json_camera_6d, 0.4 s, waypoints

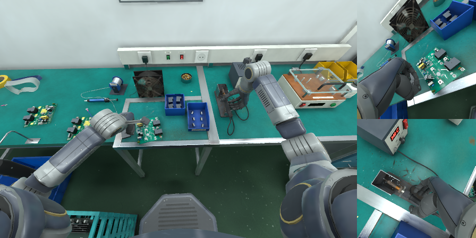R 261 -97 733, -58 29 76, 81 27 52, 40, tips 15 19 124, 21 74 125, 4 74 125, -12 75 122, -28 77 109. L -208 52 637, -1 62 79, 13 78 -61, 0, tips 18 -40 107, 19 -50 108, 7 -45 64, -10 -42 57, -22 -41 52. Base. Head -2 54. Camera 606, 0 -58 -81
{"right": {"position": [0.261, -0.097, 0.733], "rotation": [0.049, -0.918, 0.393, 0.811, 0.266, 0.520], "gripper": 0.040, "thumb": [0.015, 0.019, 0.124], "index": [0.021, 0.074, 0.125], "middle": [0.004, 0.074, 0.125], "ring": [-0.012, 0.075, 0.122], "little": [-0.028, 0.077, 0.109]}, "left": {"position": [-0.208, 0.052, 0.637], "rotation": [0.991, -0.097, 0.090, 0.132, 0.782, -0.609], "gripper": 0.000, "thumb": [0.018, -0.040, 0.107], "index": [0.019, -0.050, 0.108], "middle": [0.007, -0.045, 0.064], "ring": [-0.010, -0.042, 0.057], "little": [-0.022, -0.041, 0.052]}, "base": [0.000, 0.000, 0.000], "head": [-0.040, 0.948]}

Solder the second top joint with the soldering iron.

{"right": {"position": [0.257, -0.095, 0.737], "rotation": [0.048, -0.919, 0.392, 0.811, 0.265, 0.521], "gripper": 0.038, "thumb": [0.015, 0.021, 0.124], "index": [0.021, 0.072, 0.125], "middle": [0.004, 0.072, 0.125], "ring": [-0.012, 0.073, 0.122], "little": [-0.028, 0.075, 0.109]}, "left": {"position": [-0.208, 0.052, 0.637], "rotation": [0.991, -0.097, 0.091, 0.132, 0.782, -0.609], "gripper": 0.000, "thumb": [0.019, -0.045, 0.104], "index": [0.020, -0.046, 0.105], "middle": [0.007, -0.045, 0.064], "ring": [-0.011, -0.041, 0.058], "little": [-0.021, -0.041, 0.053]}, "base": [0.000, 0.000, 0.000], "head": [-0.040, 0.948]}
